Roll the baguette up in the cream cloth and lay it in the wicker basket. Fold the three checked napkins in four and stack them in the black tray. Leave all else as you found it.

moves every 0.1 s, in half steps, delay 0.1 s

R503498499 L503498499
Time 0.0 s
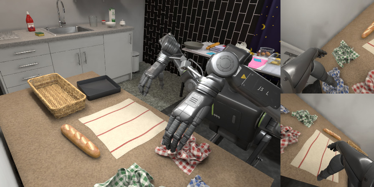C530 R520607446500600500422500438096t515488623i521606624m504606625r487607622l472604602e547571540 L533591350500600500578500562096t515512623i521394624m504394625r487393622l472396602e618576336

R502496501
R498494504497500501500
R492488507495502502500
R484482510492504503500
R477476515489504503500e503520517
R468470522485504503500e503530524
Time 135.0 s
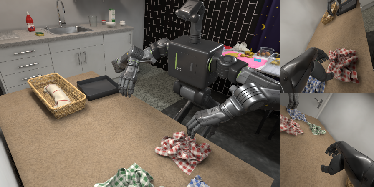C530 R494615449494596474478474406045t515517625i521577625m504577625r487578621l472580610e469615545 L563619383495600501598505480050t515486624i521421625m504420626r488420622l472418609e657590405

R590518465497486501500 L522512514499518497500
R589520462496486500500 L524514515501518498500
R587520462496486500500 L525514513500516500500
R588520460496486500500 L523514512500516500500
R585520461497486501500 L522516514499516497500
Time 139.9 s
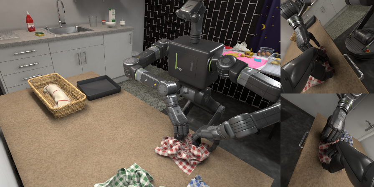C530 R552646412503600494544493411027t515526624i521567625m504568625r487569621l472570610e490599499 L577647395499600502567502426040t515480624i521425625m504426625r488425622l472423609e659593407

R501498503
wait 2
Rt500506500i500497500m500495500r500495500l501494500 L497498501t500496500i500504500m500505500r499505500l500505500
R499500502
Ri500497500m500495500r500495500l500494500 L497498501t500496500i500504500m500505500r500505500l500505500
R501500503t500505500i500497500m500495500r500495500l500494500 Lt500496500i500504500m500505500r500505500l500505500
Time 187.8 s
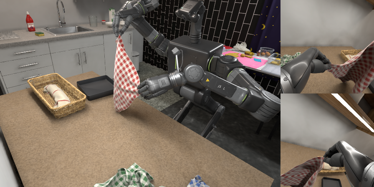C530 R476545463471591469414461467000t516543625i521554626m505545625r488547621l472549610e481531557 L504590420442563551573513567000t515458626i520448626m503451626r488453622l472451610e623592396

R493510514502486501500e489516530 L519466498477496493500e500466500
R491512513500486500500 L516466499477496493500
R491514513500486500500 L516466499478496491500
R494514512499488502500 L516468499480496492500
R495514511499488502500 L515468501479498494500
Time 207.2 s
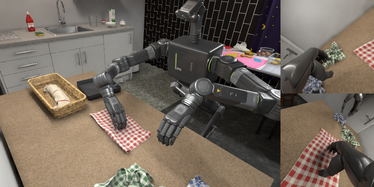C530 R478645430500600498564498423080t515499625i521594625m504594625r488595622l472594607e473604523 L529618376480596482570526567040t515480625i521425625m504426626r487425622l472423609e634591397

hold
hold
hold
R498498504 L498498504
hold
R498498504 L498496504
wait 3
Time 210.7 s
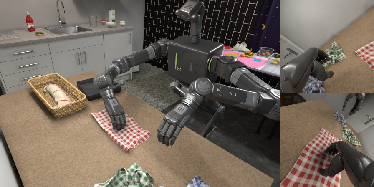C530 R477647430500600498564499423062t514505624i521581625m504583625r488584622l472580609e473605523 L529618376480596482569526567040t515480625i521425625m504426626r487425622l472423609e634591397

Ri500495500m500495500r500495500l500496500
Ri500495500m500495500r500495500l500496500
Ri500495500m500495500r500495500l500496500
Ri500495500m500495500r500495500l500495500
Ri500495500m500495500r500494500l500495500
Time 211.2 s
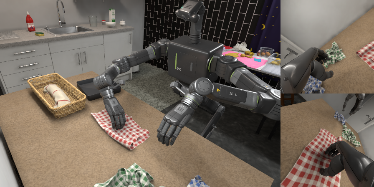C530 R477647430500600499564499423055t514505624i521573625m504577625r488576622l472574609e473605523 L529618376480596482569526567040t515480625i521425625m504426626r487425622l472423609e634591397

Rt501506500i500495500m500495500r500494500l500495500
Rt501501500i500495500m500495500r500494500l500495500
Ri500495500m500495500r500494500l500495500
Ri500495500m500495500r500494500l500495500
Ri500494500m500495500r500494500l500494500
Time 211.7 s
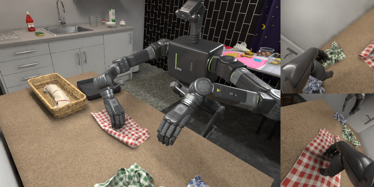C530 R477647430500600498564498423049t515505624i521567626m504569625r488566622l472565609e473605523 L529618376480596482569526567040t515480625i521425625m504426626r487425622l472423609e634591397

Ri500493500m500495500r500494500l500494500
Ri500493499m500495500r500494500l500494500
Ri500497499m500495500r500494500l501494500
Rt500501500m500494500r500494500l501494500
Rm500494500r500494499l500494500
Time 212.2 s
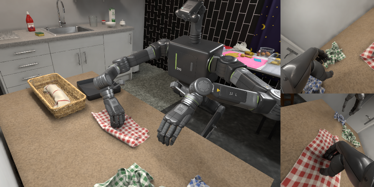C530 R478647430500600498564498423041t515506624i521561625m504561626r488557622l472556610e473605523 L529618376480596482569526567040t515480625i521425625m504426626r487425622l472423609e634591397

Rm500494500r500494499l500494500
Rm500494500r500495500
Rm500494500r500495500
Rm500494500
Rm500494500
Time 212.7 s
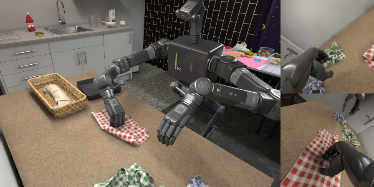C530 R478647430500600498564498423037t515506624i521561625m504553626r488548622l472549610e473605523 L529618376480596482569526567040t515480625i521425625m504426626r487425622l472423609e634591397

Rm500494500
R497508505t501517500i500497500m500499499r500503500l500504500
Rt501524498i500493498m500498498l500503500
Rt502530496i499490497m501496497r500501500l500501500
R502506501501500498500t502526495i499490497m501494498r500498500l500497500
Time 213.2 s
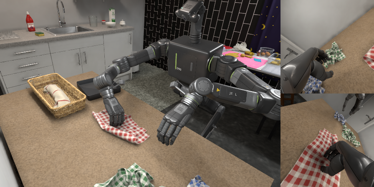C530 R477647430500600498564499423019t515518624i521556624m504547624r488550621l472552610e473605523 L529618376480596482570526567040t515480625i521425625m504426626r487425622l472423609e634591397

Rr500497500
Rt500509498i500495499
R500502504t500507499i500496500
Rt500508499i500495500
R500504504t500509498i500495499
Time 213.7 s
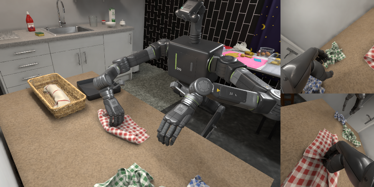C530 R477648430501600499564499423000t517534622i520549623m505544623r488547621l472549610e473605523 L529618376480596482569526567040t515480625i521425625m504426626r487425622l472423609e634591397

R500506504t500510497i500494498
Ri499494498
hold
hold
Rt500511497i500494498
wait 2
Ri500493498
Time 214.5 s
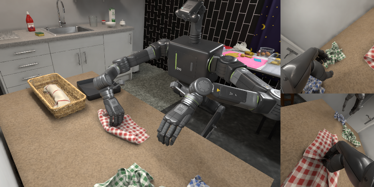C530 R477648430501600498564498423000t517534623i520548624m505545624r488547621l472549610e473605523 L529618376480596482569526567040t515480625i521425625m504426626r487425622l472423609e634591397

hold
R500506504i499493497
Rt500512497i499493497
hold
Ri499492497
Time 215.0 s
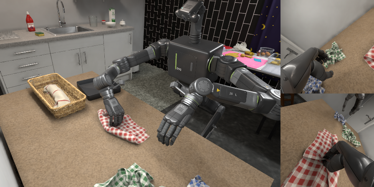C530 R477648430501600498564498423000t517534623i521548625m505545624r488547621l472549609e473605523 L529618376480596482569526567040t515480625i521425625m504426626r487425622l472423609e634591397

Rt500512496
hold
hold
R498504504
hold
hold
R501506503
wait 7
R500496504 L499496506504502502500
R500484504 L500492509509502505500
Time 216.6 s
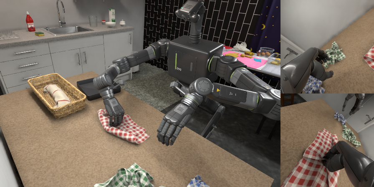C530 R477647430501600499564499423000t517534623i521548625m505545624r488547621l472549610e473605523 L529618376480596482569526567040t515480625i521425625m504426626r487425622l472423609e634591397

R498468504 L502488514515502510500
R499452502 L503486520520500515500
R501444503498502499500 L502486523523502516500e522494505
R502442505498504499500 L500486522525502517500
R501442507496506498500 L500486522525502517500
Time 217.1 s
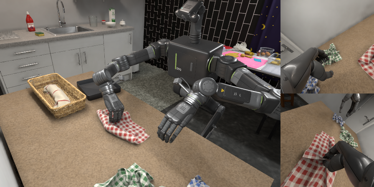C530 R477640430501600499564498423000t516534623i521548625m505545624r488547621l472549609e472602523 L528616379472596495568524569040t515480625i521425625m504426626r487425622l472423609e637591398

R500442509495506497500 L499488524525502517500
R500442509494508495500 L499488524525502517500
R500442513496508495500 L497488523527502518500
R501444516496508495500 L496488525527502518500
R501442516495508497500e488476519 L496490525525502517500
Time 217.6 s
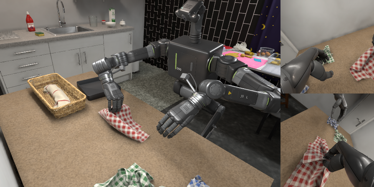C530 R477626431503600495559494419000t516534623i521548625m505545624r488547621l472549609e470598526 L527613385458589516566518573040t515480625i521425625m504426626r487425622l472423609e642591399

R499442515496508495500e489476521 L496490525525502517500
R501442516496508495500 L493490526525502517500
R501444516494508495500 L494492524525502517500
R501442516493508496500 L493492526525502517500
R501442516493508496500 L493494526527502518500
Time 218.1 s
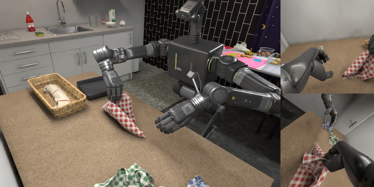C530 R478613435506599490553489416000t516534623i521548625m505545624r488547621l472549609e467592531 L526611392446577535565512575040t515480625i521425625m504426626r487425622l472423609e645592400

R499442515493508496500 L493494528527502518500
R499444515493510496500 L491496527525502517500
R499442515493510496500 L490496529524502519500
R501442516493510496500 L490496529524502519500
R501442516491510495500e494478521 L490496529527502518500
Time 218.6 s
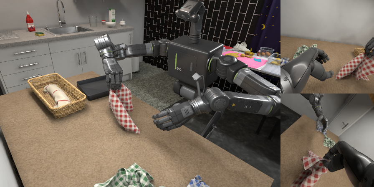C530 R477599438508598484546482413000t516534623i521548625m505545624r488547621l472549609e465588535 L523609398436558550565506576040t515480625i521425625m504426626r487425622l472423609e648594401

R499442515491512495500 L488496528527502518500
R499444515491512495500 L487496529525502517500
R501444516491510495500 L486498531525502517500
R499444515493510496500 L486498531525502517500
R500448513493510496500 L487498529523502516500e494512499
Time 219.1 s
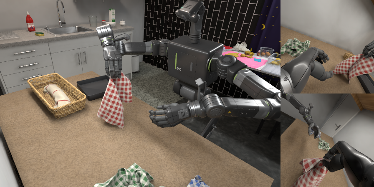C530 R477585440510597476537474411000t516534623i521548625m505545624r488547621l472549609e464584539 L520608405430536562566499575040t515480625i521425625m504426626r487425622l472423609e648598402

R501456512495508497500 L489498526520502515500
R499468511494506499500 L493498519513502509500
R500476509 L493498514508500506500
R499488506498502499500 L498498508505500503500
L499498506
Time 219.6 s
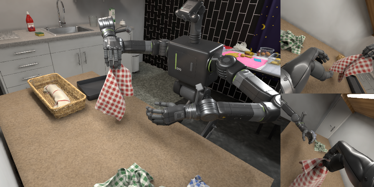C530 R477576442510595471531469410000t516534623i521548625m505545624r488547621l472549609e463580542 L517608410428519567567495574040t515480625i521425625m504426626r487425622l472423609e646601402

R501498503 L501498503500500500500
hold
hold
hold
hold
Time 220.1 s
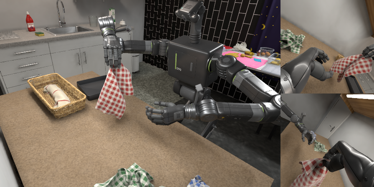C530 R477575442510595471530469410000t516534623i521548625m505545624r488547621l472549609e463580542 L517608411428518567567495574040t515480625i521425625m504426626r487425622l472423609e646601402

hold
hold
hold
hold
hold
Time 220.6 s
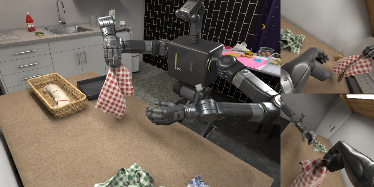C530 R477575442510595471530469410000t516534623i521548625m505545624r488547621l472549609e463580542 L517608411428518567567495574040t515480625i521425625m504426626r487425622l472423609e646601402

hold
hold
hold
hold
hold
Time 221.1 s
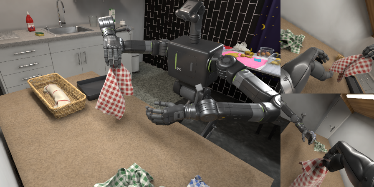C530 R477575442510595471530469410000t516534623i521548625m505545624r488547621l472549609e463580542 L517608411428518567567495574040t515480625i521425625m504426626r487425622l472423609e646601402

hold
hold
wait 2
R501496503500506500500 L497496505499500502500t500496500i500504500m500504500r500504500l500504500
R503496504500510500500 L495496509498498504500t500495500i500502500m500502500
R504496506500518500500 L492498512498496504500t500497500m500502500r500502500l500502500
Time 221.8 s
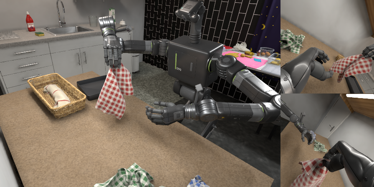C530 R477575442509595471528469409000t516534623i521548625m505545624r488547621l472549609e463580542 L517607411428517567567495574036t515479625i521428625m504428626r487427622l472425609e646601402

R504496506500522500500 L489496512497496505500t500497500i500501500m500501500r500501500l500501500
R504494506497526501500 L486496518497496505500t500501500i500502500
R504494506497528501500 L485498520496496507500t500501500
R504494509500530500500e499482520 L485498520496494507500t500501500e485548508
R505494507500530500500 L486496515496494507500e484550510
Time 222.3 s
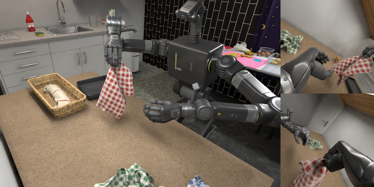C530 R478574443503595469509469406000t516534623i521548625m505545624r488547621l472549609e463579546 L514607414425516564565500576032t515477625i521430625m504429625r487429622l472427609e644603402

R505494507500528500500 L485496517496494507500
R505496507500528500500 L485498517496494507500
R504494506500530500500 L485498517496494507500
R505494507500530500500 L487496516496494507500
R505494507500528500500 L486496518497496505500
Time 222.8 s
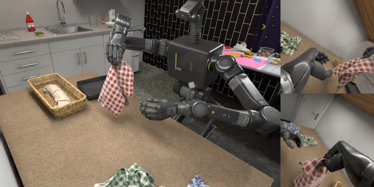C530 R478574444495595469485469406000t516534623i521548625m505545624r488547621l472549609e463574548 L510607417421513560561506579032t515477625i521430625m504429625r487429622l472427609e640617405

R505494507500528500500 L486496518496496507500
R506496505500528500500 L485498517496494507500
R504494505500530500500 L485498517496494507500
R504494506500530500500 L485498517497494505500
R504494506500530500500 L486496518496494507500
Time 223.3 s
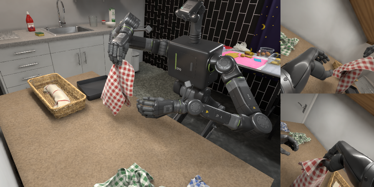C530 R479573445488595471463469413000t516534623i521548625m505545624r488547621l472549609e464570546 L506607421418510556557512582032t515477625i521430625m504429625r487429622l472427609e634628409

R505494507500528500500e509476482 L486498518496494507500
R506494505502528501500e510474480 L486498518496494507500
R506496505502530501500e511474479 L486498515496494507500
R506496505500530500500 L486498515496496507500
R504496505500526500500 L486496513497496505500
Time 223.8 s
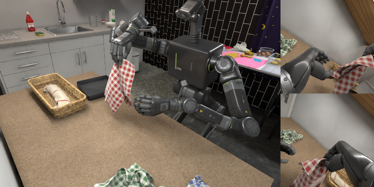C530 R480572447481595476442469425000t516534623i521548625m505545624r488547621l472549609e466565542 L502606424415507551552517584032t515477625i521430625m504429625r487429622l472427609e628638416

R503494504500522500500 L489496512498496504500
R503496504502516501500 L492498512498496504500
R503496504499512502500 L495498509
hold
R501498503500502500500
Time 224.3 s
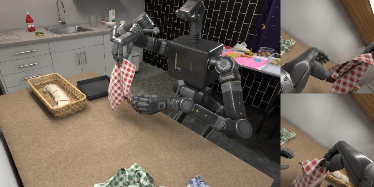C530 R480572447477595478431469435000t516534623i521548625m505545624r488547621l472549609e468561537 L500606426413505549549520585032t515477625i521430625m504429625r487429622l472427609e624643420

hold
hold
hold
hold
hold
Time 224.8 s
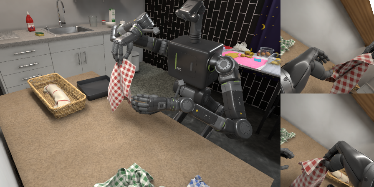C530 R480572447477595479431469435000t516534623i521548625m505545624r488547621l472549609e468561537 L500606426413505549549520585032t515477625i521430625m504429625r487429622l472427609e624643420

hold
hold
R504498502
hold
hold
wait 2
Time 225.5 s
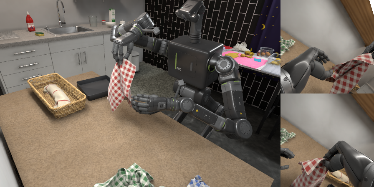C530 R480572447478595479431469435000t516534623i521548625m505545624r488547621l472549609e468561537 L500606426413505549549520585032t515477625i521430625m504429625r487429622l472427609e624643420

hold
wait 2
L497498505500502500500t500497500i500502500m500503500r500503500l500503500
L491498509500504500500t500494500i500504500m500505500r500505500l500505500
L483498511503508499500i500505500m500505500r500505500l500505500
L477498513504510497500t500499500i499500500m500501500
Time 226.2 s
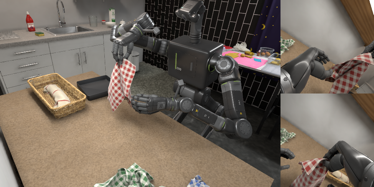C530 R480572447478595479431469435000t516534623i521548625m505545624r488547621l472549609e468561537 L499606427414505550550520584027t515474625i521432625m504432626r487432622l472430609e623643420

L475498514504510497500t500495499i500502500m500502500
L474500516504512497500t500499500i500502500
L475500519504512497500t500496499m500502499
L477498515504512497500t500501500
L479498514504510497500
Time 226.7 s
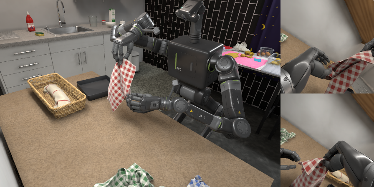C530 R480572447478595479431469435000t516534623i521548625m505545624r488547621l472549609e468561537 L493607431419505558558516580019t515470624i521435625m504436625r487435622l472433609e618638416

L483498511504508497500m500499500
L486498509
L491498509501504498500
hold
hold
